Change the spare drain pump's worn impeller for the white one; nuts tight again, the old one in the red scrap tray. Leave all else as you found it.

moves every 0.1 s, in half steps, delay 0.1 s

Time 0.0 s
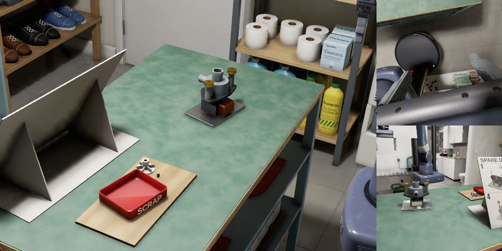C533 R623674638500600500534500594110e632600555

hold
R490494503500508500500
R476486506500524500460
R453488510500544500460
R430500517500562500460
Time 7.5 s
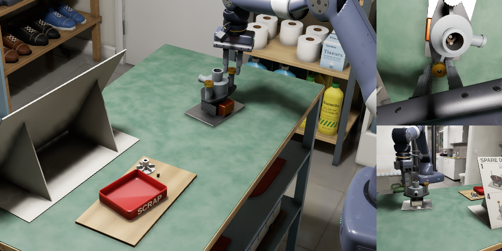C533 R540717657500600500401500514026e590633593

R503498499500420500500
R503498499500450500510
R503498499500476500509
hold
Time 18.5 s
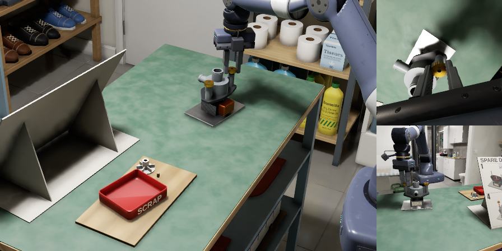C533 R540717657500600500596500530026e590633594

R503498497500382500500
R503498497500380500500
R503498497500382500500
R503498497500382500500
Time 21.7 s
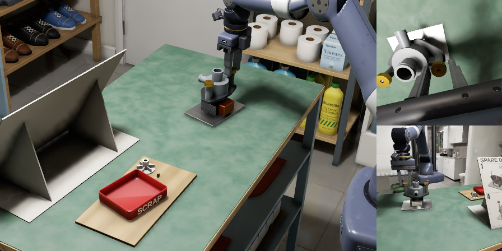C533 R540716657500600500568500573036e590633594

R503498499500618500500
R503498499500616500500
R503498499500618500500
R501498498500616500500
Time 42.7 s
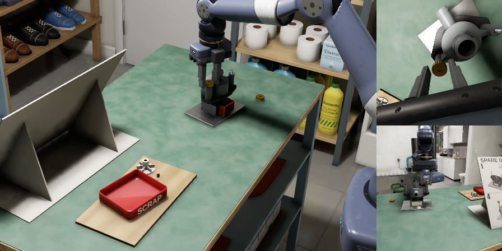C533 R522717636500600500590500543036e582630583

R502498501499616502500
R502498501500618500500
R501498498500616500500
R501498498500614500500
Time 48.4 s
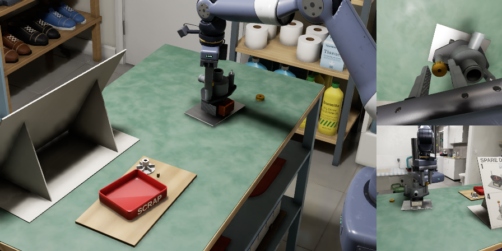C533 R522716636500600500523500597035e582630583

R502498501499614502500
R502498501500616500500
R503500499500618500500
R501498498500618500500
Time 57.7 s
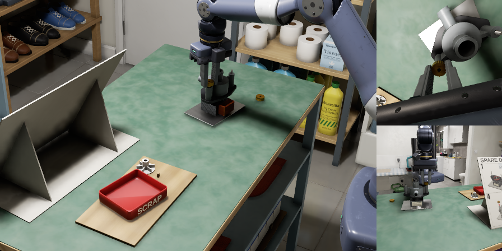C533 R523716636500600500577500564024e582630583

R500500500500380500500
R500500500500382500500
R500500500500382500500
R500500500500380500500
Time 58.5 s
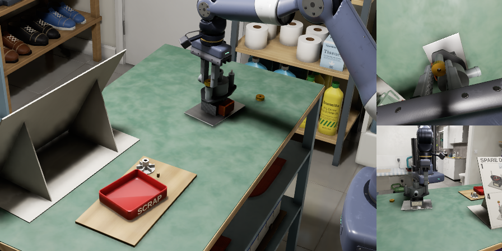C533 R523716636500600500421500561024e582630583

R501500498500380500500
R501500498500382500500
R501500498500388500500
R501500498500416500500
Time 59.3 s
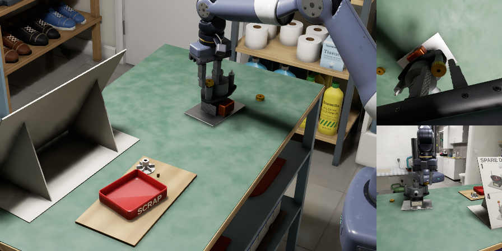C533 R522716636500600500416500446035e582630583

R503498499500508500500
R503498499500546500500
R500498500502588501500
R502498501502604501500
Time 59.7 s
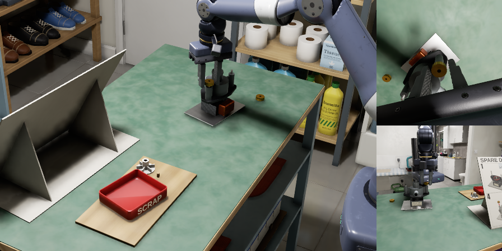C533 R522716636500600500405500468035e582630583

R503498499499608502500
R503498499499610502500
R503498499500608500500
R501498498500610500500
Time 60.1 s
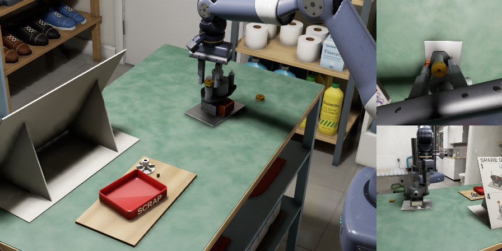C533 R522716636500600500412500547035e582630583

R501500498500612500500
R503500499500610500500
R503498499500608500500
R503498499500610500500
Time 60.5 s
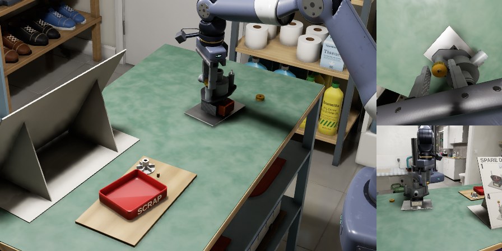C533 R522716636500600500476500597035e582630583

R502498501499610502500
R502498501499608502500
R503498499500610500500
R501498498500608500500
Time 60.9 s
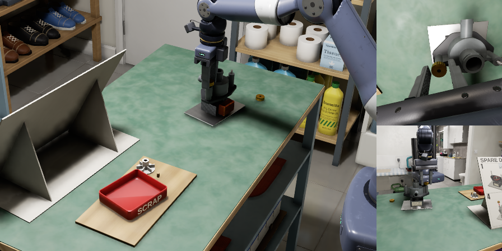C533 R523716636500600500556500583035e582630583

R501498498500606500500
R503498499500610500500
R503498499500612500500
R503498499500610500500
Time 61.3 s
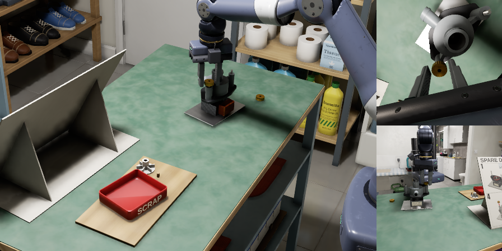C533 R522716636500600500599500515035e582630583

R500498500501608503500
R500498500501610503500
R503498499500604500500
R503500499500578500500
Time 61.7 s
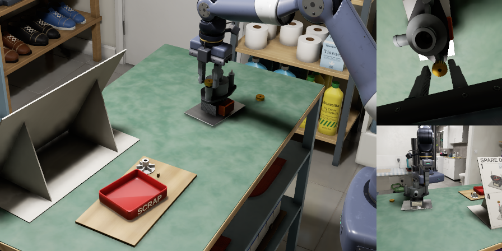C533 R522716636500600500578500437035e582630583

R503500499500548500465
R503498499500524500500
hold
hold
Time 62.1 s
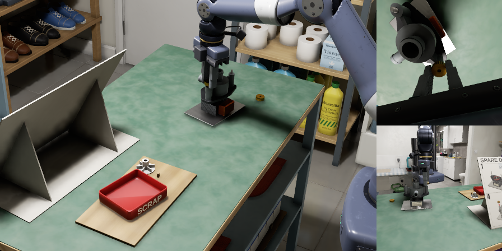C533 R522716636500600500554500416025e582630583

hold
hold
R501498498500452500500
R501498498500404500500
R501498498500388500500
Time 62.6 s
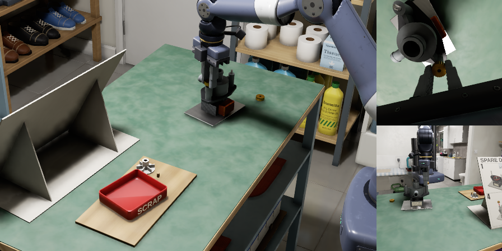C533 R522716636500600500565500424024e582630583

R501498498500390500500
R503498499500388500500
R503498499500388500500
R501498498500388500500
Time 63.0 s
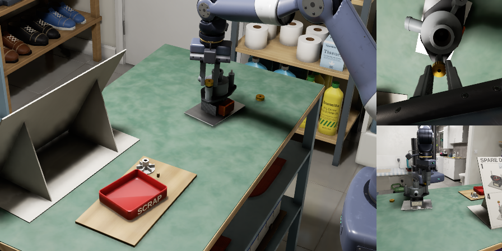C533 R523716636500600500600500499024e582630583

R501498498500386500500
R501498498500386500500
R501498498500388500500
R501498498500390500500
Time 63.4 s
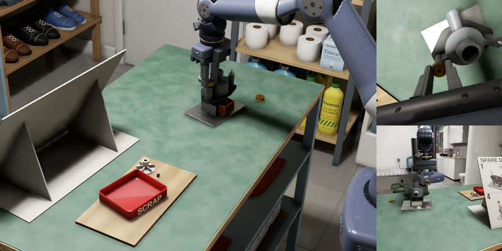C533 R523716636500600500565500576024e582630583

R501498498500388500500
R501498498500388500500
R501498498500388500500
R501498498500388500500
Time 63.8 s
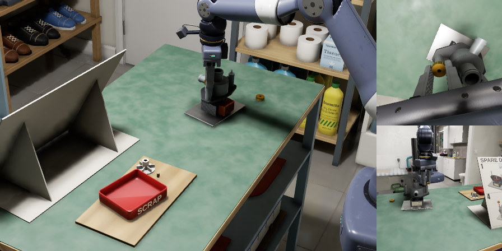C533 R523716636500600500486500599024e582630583

R501498498500388500500
R502498501502388501500
R502498501502392501500
R503498499500420500500
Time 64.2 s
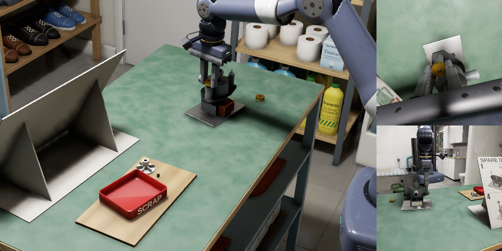C533 R522716636500600500416500554024e582630583

R501496498500450500500
R501494498500476500500
R503492499
R503492499
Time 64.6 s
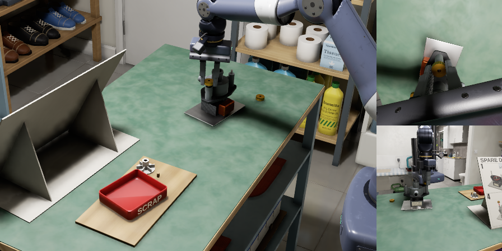C533 R522716636500600500401500514024e582630583

R503492499
hold
hold
hold
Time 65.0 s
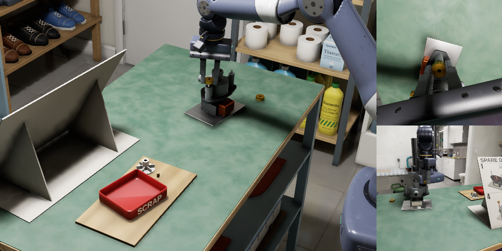C533 R522715636500600500401500514024e583629583

R500482500500504500500
R496470499500510500500
R480482490500530500500
R461510484500548500500
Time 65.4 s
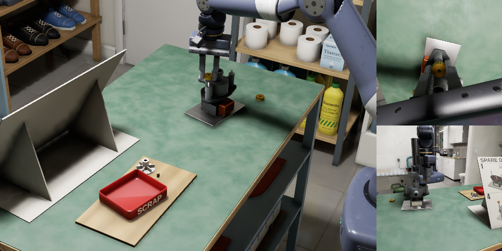C533 R521711636500600500402500521024e583629583

R446544478500560500500
R438572477500566500500
R436588476502566501500
R440590478501566503500
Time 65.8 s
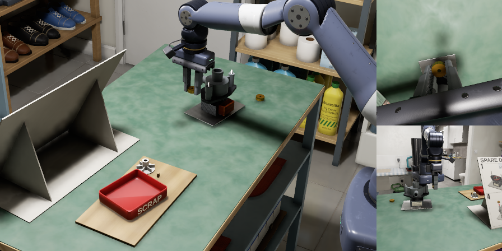C533 R509723631501600500422501562024e575637583

R450582479501560503500
R463568484499550502500
R478550490499534502500
R491536497500516500500
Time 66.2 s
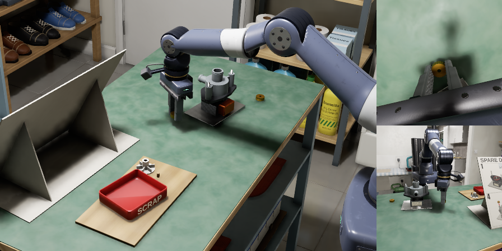C533 R499740627500600500454500589024e565650584

R498522499500506500500
R503514499500502500517
hold
hold
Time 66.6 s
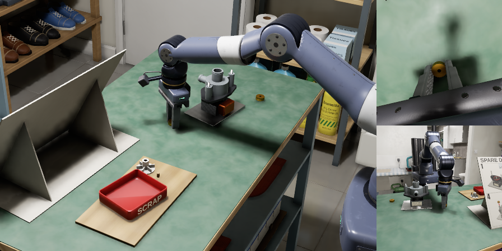C533 R498745627500600500458500591030e564654584

R502500501
hold
hold
R504474501500502500500
R508446503500510500509
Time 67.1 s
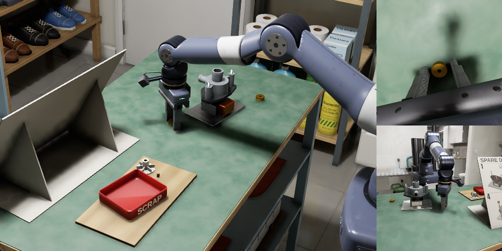C533 R498745627500600500458500591042e563655584

R524418515500530500500
R545402529500552500500
R564394541500566500500
R576398547500572500500
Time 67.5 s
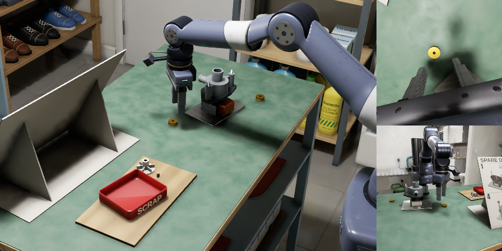C533 R503729631500600500479500598051e569645584

R580410553500572500500
R582424554500572500500
R576446549500570500500
R562470540500560500500
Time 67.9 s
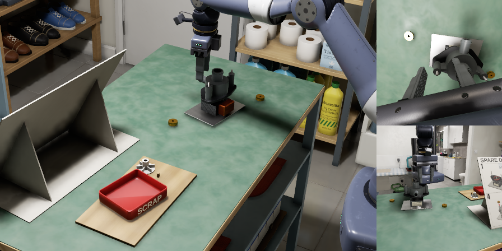C533 R520709642500600500534500594051e581633586

R540494525500544500500
R516510508500524500500
R504510501
hold
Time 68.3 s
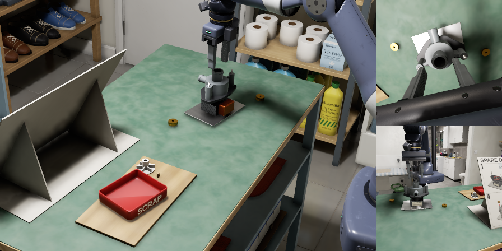C533 R529707648499600500564501577051e586631588

hold
hold
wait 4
R501516498
R501534498
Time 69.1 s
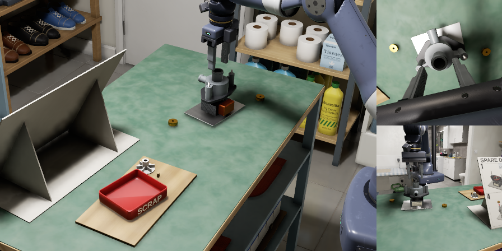C533 R529707649500600500564500577051e586631588

R501540498
R503536499
R503526499
R502514501500500500460
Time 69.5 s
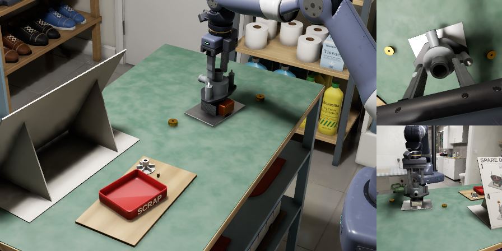C533 R529715648500600500564500577051e585633590

R501506498500500500460
R501502498500500500460
R503498499500500500463
hold
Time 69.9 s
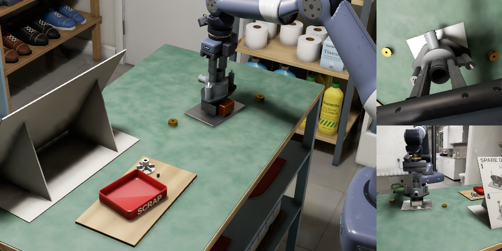C533 R529718648500600500564500577032e584634590

hold
hold
hold
R501480498
R501462498
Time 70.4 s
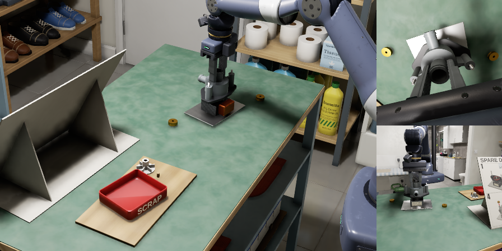C533 R529718648500600500564500577032e584634590

R503448499
R503444499
R503442499
R502442494500498500500
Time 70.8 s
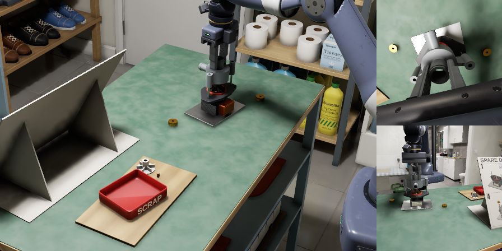C533 R529706649500600500564500577032e586631589

R506444477500492500500
R512456451500484500500
R517488421500476500500
R520524401500472500500
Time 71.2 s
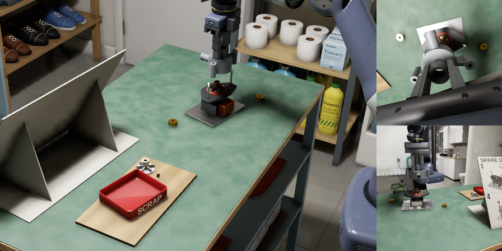C533 R530697641500600500557500582032e588625584

R519556403500470500500
R519574413500470500500
R517590425498470499500
R513596441498472499500
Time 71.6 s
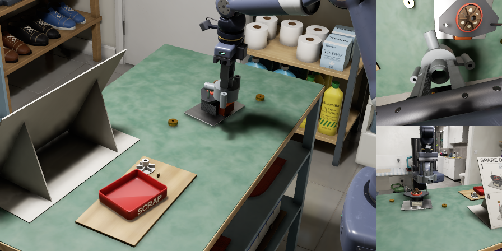C533 R534710621500600500537500593032e593616572

R509596459500474500500
R506584477500478500500
R503562491500486500500
R501540498500494500500
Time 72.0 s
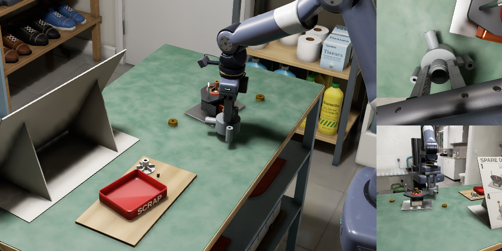C533 R536730613500600500519500598032e589618572

R503524499
R503514499500498500519
hold
hold
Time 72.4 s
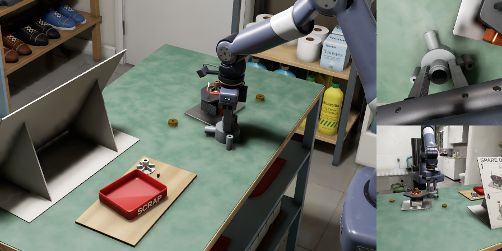C533 R536736613500600500517500599041e586621574

hold
hold
hold
R502476501
R502450501
